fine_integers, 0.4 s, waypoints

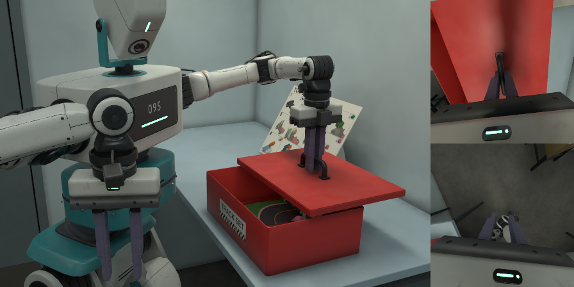R 311 -331 965, 0 0 -100, -85 -52 0, 36. L 439 298 953, 1 0 -100, 64 77 1, 13. Base. Camera 736 -811 1375, -45 84 -30, 88 47 -1
31069,-33075,96536,27385,-15337,-31,3553,43873,29832,95322,10650,29457,81,1314,0,0,0

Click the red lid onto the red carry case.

31055,-33082,96539,27387,-15340,-18,3553,42007,29307,95459,10517,29532,-1,0,4,1,0
